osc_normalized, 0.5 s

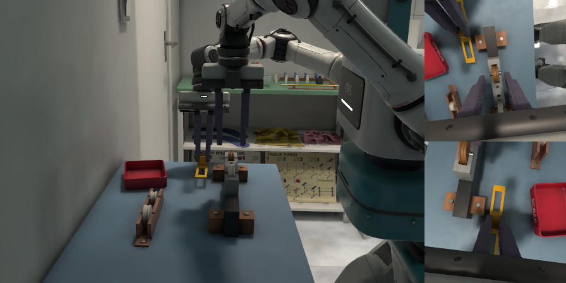R 458 -152 826, -2 39 -92, 100 5 0, 14. L 384 -43 909, 0 0 -100, -100 -5 0, 40. Camera 354 884 1188, 7 -95 -29, -100 -8 1

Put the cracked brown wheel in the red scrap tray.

[0.000, 0.000, 0.000, 0.000, 0.000, 0.000, 1.00, -0.003, 0.003, -0.150, -0.008, -0.010, 0.009, 0.56]
